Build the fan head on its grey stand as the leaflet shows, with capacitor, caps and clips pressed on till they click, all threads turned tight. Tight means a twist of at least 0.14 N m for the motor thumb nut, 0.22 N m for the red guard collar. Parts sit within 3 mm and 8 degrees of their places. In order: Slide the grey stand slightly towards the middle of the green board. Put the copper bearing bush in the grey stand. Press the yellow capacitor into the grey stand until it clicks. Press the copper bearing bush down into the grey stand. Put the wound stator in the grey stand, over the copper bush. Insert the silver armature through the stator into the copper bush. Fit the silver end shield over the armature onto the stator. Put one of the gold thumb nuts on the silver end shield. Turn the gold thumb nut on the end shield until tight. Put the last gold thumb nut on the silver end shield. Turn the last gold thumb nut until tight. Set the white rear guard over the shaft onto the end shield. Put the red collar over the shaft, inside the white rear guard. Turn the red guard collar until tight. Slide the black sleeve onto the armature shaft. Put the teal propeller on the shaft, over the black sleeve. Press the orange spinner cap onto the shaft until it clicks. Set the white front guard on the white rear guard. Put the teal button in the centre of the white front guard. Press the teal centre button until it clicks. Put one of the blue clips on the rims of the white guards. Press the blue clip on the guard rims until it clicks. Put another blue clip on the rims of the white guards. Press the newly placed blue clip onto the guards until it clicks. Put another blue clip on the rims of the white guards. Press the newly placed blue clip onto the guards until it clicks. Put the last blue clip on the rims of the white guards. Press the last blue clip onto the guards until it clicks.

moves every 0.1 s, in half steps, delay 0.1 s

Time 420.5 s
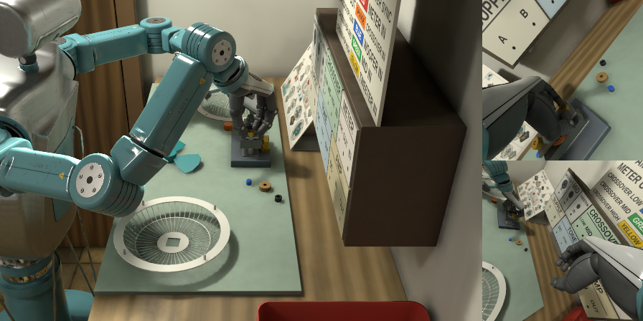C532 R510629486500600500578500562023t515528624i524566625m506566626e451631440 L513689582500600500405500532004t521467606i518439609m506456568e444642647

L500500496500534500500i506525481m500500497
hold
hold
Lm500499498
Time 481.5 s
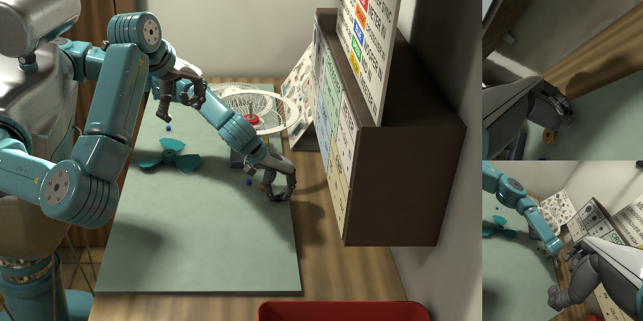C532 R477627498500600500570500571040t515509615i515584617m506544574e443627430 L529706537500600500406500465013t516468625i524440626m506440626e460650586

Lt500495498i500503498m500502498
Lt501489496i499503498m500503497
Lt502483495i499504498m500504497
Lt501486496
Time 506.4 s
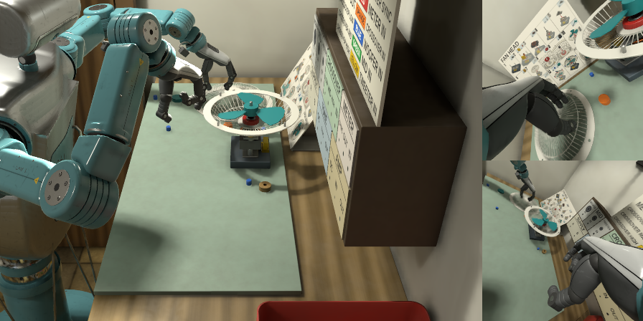C532 R477627498500600500570500571040t515509615i515584617m506544574e443627430 L490685643500600500402500482038t515480624i524427625m506427625e402644672

L528534436e556512483
L525530443e548508484
L519522459
L511514477
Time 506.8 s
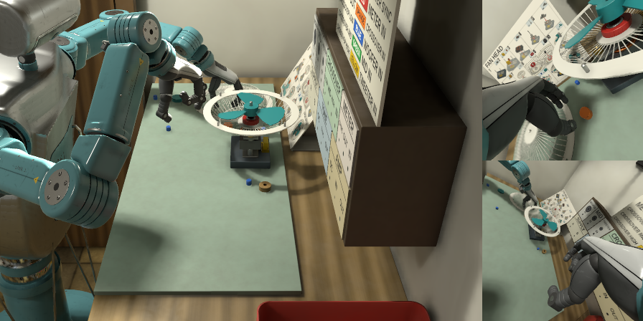C532 R477627498500600500570500571040t515509615i515584617m506544574e443627430 L495692630500600500402500482038t515480624i524427625m506427625e413646669

L504506491
hold
L499500498
hold
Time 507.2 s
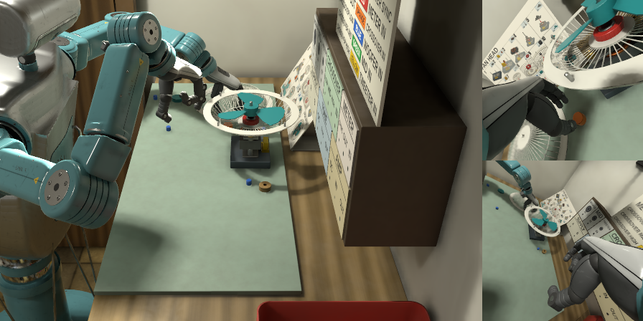C532 R477627498500600500570500571040t515509615i515584617m506544574e443627430 L496694628500600500402500482038t515480624i524427625m506427625e414647668

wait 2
L500506500
L501514502
L498526501
L498536501499498498500
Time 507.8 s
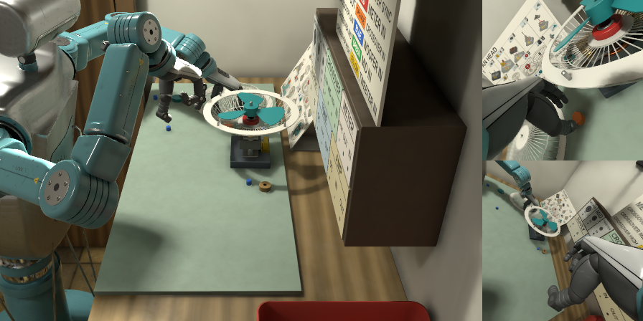C532 R477627498500600500570500571040t515509615i515584617m506544574e443627430 L496696628500600500402500482038t515480624i524427625m506427625e414647668

L498542501
L500542500
L500532500
L500520500
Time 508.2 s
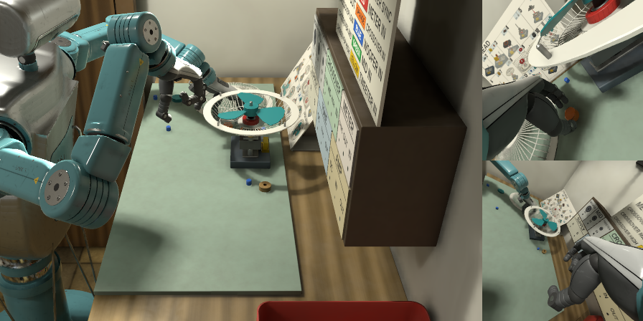C532 R477627498500600500570500571040t515509615i515584617m506544574e443627430 L496704628500600500402500481038t515480624i524427625m506427625e413650668

hold
hold
hold
Lt500496500i500505500m500504500
hold
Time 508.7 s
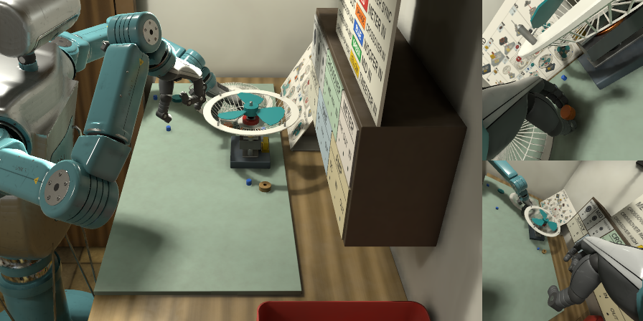C532 R477627498500600500570500571040t515509615i515584617m506544574e443627430 L496706628501600500402500481038t515480624i524427625m506427625e413650668

Li500505500m500504500
Lt500497500i500505500m500504500
Lt500497500i500505500m500504500
Lt499497500i500505500m500504500
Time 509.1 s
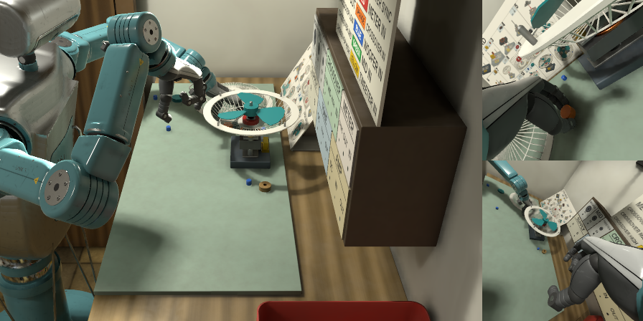C532 R477627498500600500570500571040t515509615i515584617m506544574e443627430 L496706628501600500402500481027t516475624i524434625m506433625e413650668

Lt499497500i500505500m500504500
Lt500501500i500500499m500504500
Lt500499500i500501500m501500500
Lt501493499i499503499m500501499
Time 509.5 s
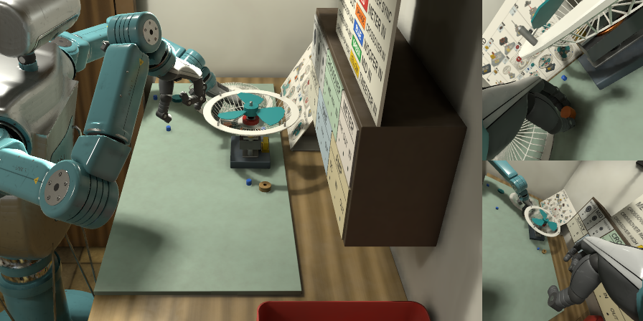C532 R477627498500600500570500571040t515509615i515584617m506544574e443627430 L496706628501600500402501481024t515475624i524437625m506436625e413650668

Lt501488497i499506498m500503498
Lt501486497i499507498m500505498
hold
Li499507498m500505498
